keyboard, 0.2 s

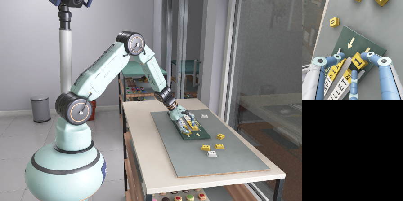R 213 600 1367, 58 81 8, -81 59 -9, 53, tips 0 -30 147, 27 15 147, -33 25 149. Base. Camera 658, 0 31 95, 100 -1 0

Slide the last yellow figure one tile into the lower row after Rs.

> d3 r14 s8 e5 x1 middle 5 -9 -1
